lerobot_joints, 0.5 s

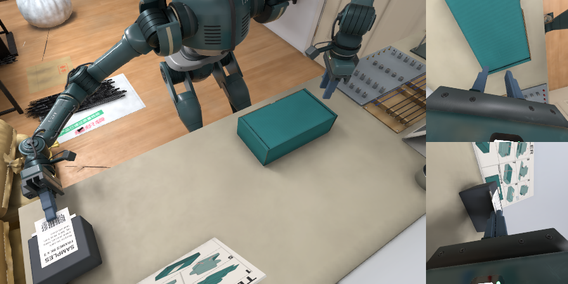R joints 151 124 -136 76 -44 37 -168, 425 -681 79, 99 1 -11, 11 0 99, 0. L joints 123 27 -114 90 -61 83 -70, 481 121 161, 0 0 -100, -82 57 0, 36. Torso joints 193. Base. Camera 819 -449 666, -53 29 -80, 50 87 -1
{"right_j1.pos": 151.0, "right_j2.pos": 123.8, "right_j3.pos": -135.6, "right_j4.pos": 75.6, "right_j5.pos": -44.0, "right_j6.pos": 37.3, "right_j7.pos": -168.3, "right_grip.pos": 0, "left_j1.pos": 122.6, "left_j2.pos": 27.1, "left_j3.pos": -114.1, "left_j4.pos": 89.6, "left_j5.pos": -61.1, "left_j6.pos": 83.3, "left_j7.pos": -70.1, "left_grip.pos": 33, "t1.pos": 193.2, "forward.pos": 0.0, "left.pos": 0.0, "turn_left.pos": 0.0}

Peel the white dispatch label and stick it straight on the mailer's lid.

{"right_j1.pos": 136.9, "right_j2.pos": 117.5, "right_j3.pos": -126.0, "right_j4.pos": 80.1, "right_j5.pos": -47.4, "right_j6.pos": 35.9, "right_j7.pos": -155.9, "right_grip.pos": 0, "left_j1.pos": 122.6, "left_j2.pos": 27.2, "left_j3.pos": -114.1, "left_j4.pos": 89.7, "left_j5.pos": -61.1, "left_j6.pos": 83.3, "left_j7.pos": -70.1, "left_grip.pos": 33, "t1.pos": 193.1, "forward.pos": 0.0, "left.pos": 0.0, "turn_left.pos": 0.0}
